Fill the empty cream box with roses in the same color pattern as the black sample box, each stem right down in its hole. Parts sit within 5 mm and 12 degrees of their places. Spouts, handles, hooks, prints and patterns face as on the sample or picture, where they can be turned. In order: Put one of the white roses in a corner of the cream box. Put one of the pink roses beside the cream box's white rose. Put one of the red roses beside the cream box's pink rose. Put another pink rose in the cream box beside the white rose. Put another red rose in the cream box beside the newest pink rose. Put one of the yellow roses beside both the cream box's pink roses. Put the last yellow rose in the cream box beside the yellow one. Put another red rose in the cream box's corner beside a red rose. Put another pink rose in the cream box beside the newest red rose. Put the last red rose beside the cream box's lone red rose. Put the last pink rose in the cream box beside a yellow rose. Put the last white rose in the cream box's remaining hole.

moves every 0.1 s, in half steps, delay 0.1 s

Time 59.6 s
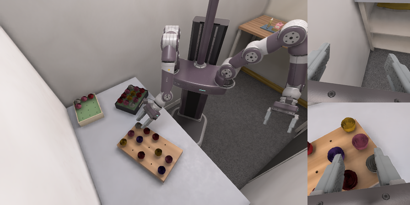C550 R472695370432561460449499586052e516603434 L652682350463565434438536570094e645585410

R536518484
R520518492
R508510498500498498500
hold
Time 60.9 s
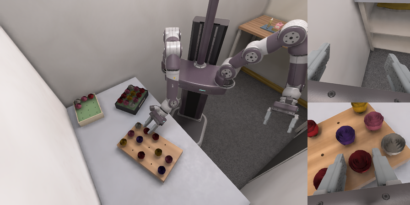C550 R479705367433561458446499584046e520611427 L651682350463565434438536570094e645585410

R498508502
R500502504500500498497
hold
R498498502500500500497
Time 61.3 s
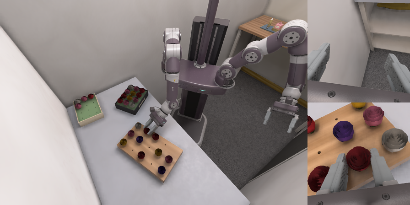C550 R479708367433561458446500584040e520613427 L651682350463565434438536570094e645585410

hold
hold
R500500502500500500497
hold
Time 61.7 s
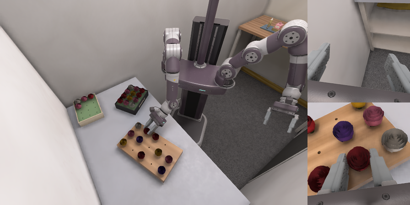C550 R478708367433561458446500584038e520613427 L651682350463565434438536570094e645585410

R500490502
R498472502500500500497
R498450502
R496428504
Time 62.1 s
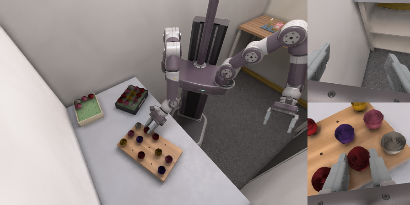C550 R479704367433561458446499584036e520611428 L651682349463565434438536570094e645585410

R478420510500502500500
R452420518500504500497
R428432526500508500500
R410450534500514500500
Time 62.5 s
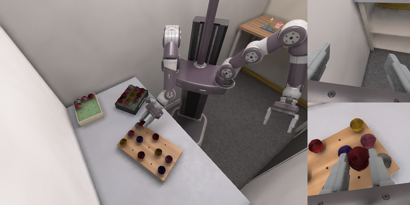C550 R472688369433562459448500585034e518600435 L652682350463565434438536570094e645585410

R402468538500516500500
R400478538500518502500
R396484540500520502500
R396488540500522500500
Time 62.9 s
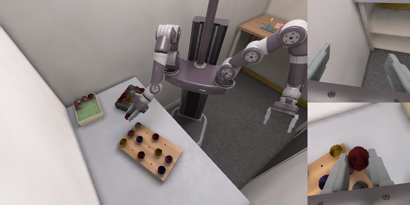C550 R451681377428562467458500591034e511595440 L652682350463565434438536570094e645585410

R396490540500524500500
R396492540500524502500
R396496540500524502500
R396498540500524502500
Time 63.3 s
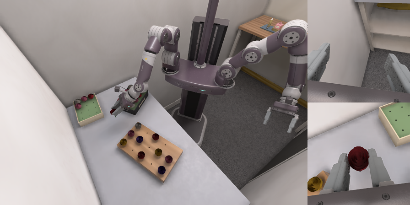C550 R429680386424562480474500597034e501596440 L651682350463565434438536570094e645585410

R396500540500526502500
R396500540498526502500
R396502540498524500500
R398506538500522500500
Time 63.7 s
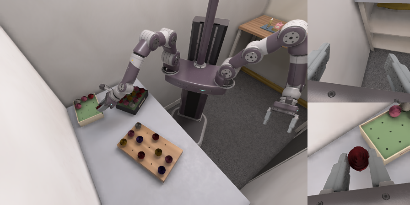C550 R407680394422562494492500600034e490600437 L651682350463565434438536570094e645585410

R398508538500522502500
R398510540500522502500
R398514540500520502500
R400518538500516502500
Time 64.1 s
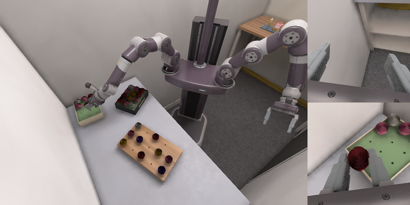C550 R385682402422562507508500600034e477607435 L651682350463565434438536570094e645585410

R408526536500514502500
R420536532500512502500
R438542526500508502500
R458546516
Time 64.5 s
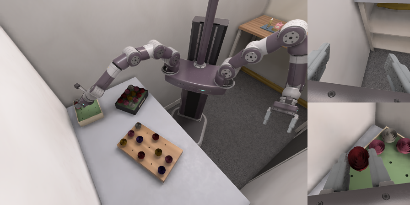C550 R366689409423562515518499598034e464620435 L651682350463565434438536570094e645585410

R478544508498502502500
R490534504
R498522502
hold
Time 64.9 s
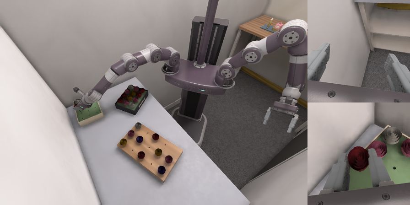C550 R361697411423562516520500598034e459630435 L651682350463565434438536570094e645585410

R502502502
hold
hold
R502502500
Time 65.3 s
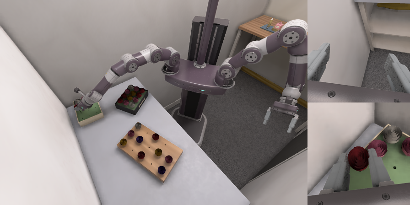C550 R362698411423561515520500598034e459631435 L651682350463565434438536570094e645585410

R502506500
R502508502
R500508502
R500510502502500500500
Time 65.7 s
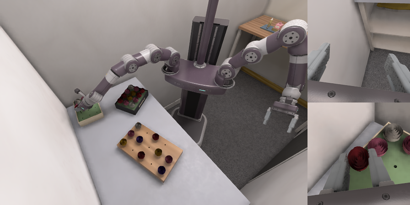C550 R362699411423561515520500598034e459632434 L651682350463565434438536570094e645585410

R500510502
R500508500
R502508502
R502510502
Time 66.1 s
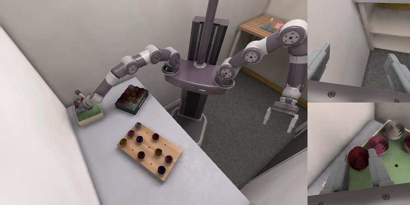C550 R362702411423561516520499598034e459634434 L651682350463565434438536570094e645585410

R500510502
R500510502
R502508502
R502510502
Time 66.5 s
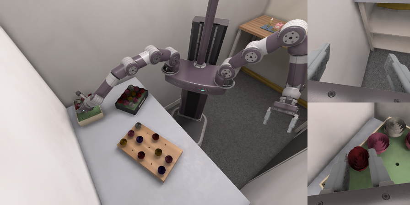C550 R362704411423561516520499598034e458636434 L651682350463565434438536570094e645585410

R500510500
R500510500
R502508502
R502510502
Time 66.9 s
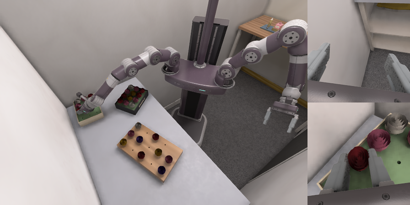C550 R362707411423561516520499598034e458638434 L651682350463565434438536570094e645585410

R500510502
R500508502
R502498502
hold
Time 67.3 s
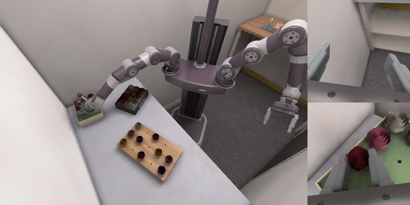C550 R362708411422561516520499598034e458640433 L651682350463565434438536570094e645585410

hold
hold
hold
hold
R500498502500500500510
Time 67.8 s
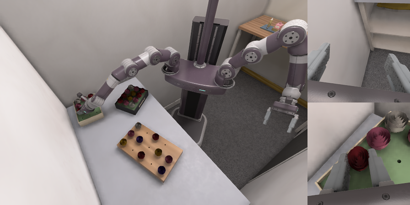C550 R362708411423561516520499598034e458639434 L651682350463565434438536570094e645585410

hold
hold
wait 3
R502478500498500500500
R508458498
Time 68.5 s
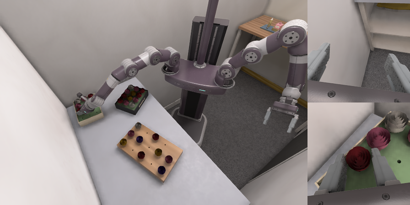C550 R362708411423561516520499598044e458639434 L651682350463565434438536570094e645585410

R530450484498498500500
R556454470500494500508
R576462458500490500500
R588474452500488500500
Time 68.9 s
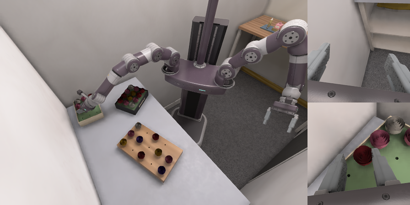C550 R368699407422561514517500598048e462629433 L651682350463565434438536570094e645585410

R592482450500484500500
R594488448500482500500
R594492448500482500500
R594492448500482500500
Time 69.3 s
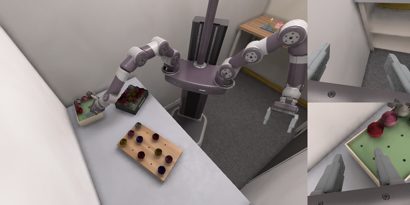C550 R387694396420560505506500600052e474618430 L651682350463565434438536570094e645585410

R596494448500480500500
R596496448500478500500
R594496448500476500500
R594498446500476500500
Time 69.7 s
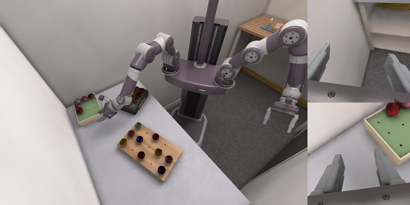C550 R407693385420560493491500600052e486612429 L651682350463565434438536570094e645585410

R596498446500474498500
R596498446500474498500
R594498446500476500500
R596500446500476500500
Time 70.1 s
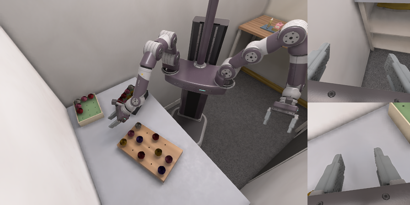C550 R428693373423560478473500596052e496609428 L651682350463565434438536570094e645585410

R596500446500474500500
R596502448498474500500
R596500446498476500500
R594502446500476500500
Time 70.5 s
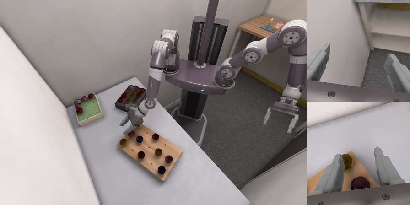C550 R448693361428559465456500590052e506608426 L651682349463565434438536570094e645585410

R594502446500476500500
R596502446498478500500
R596504446498480500500
R592506448498482500500
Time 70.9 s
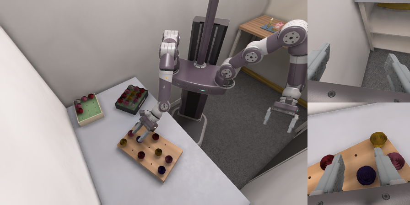C550 R469693348434558453442499581052e514609423 L651682349463565434438536570094e645585410

R586506452498484500500
R578510458500486498500
R564512466500490498500
R550512472500492500500
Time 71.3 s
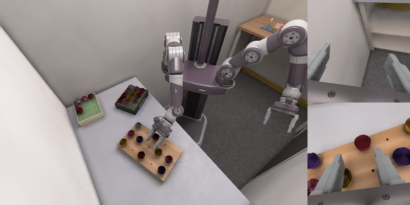C550 R487695338440558446433500574052e523612418 L652682350463565434438536570094e645585410

R534514482
R520516492
R508510498
R500502500
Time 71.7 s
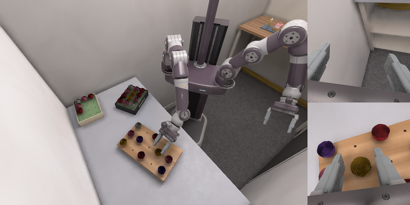C550 R495699333441558444430499572052e527616415 L651682350463565434438536570094e645585410

hold
hold
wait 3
R498498504
hold
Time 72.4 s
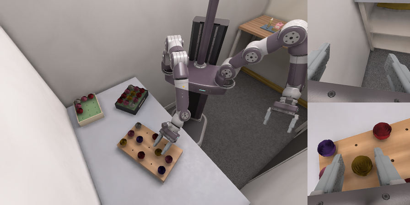C550 R495699333442558444430499572052e527617414 L651682350463565434438536570094e645585410

hold
hold
R498510502
R498522502498498500497
R498530502
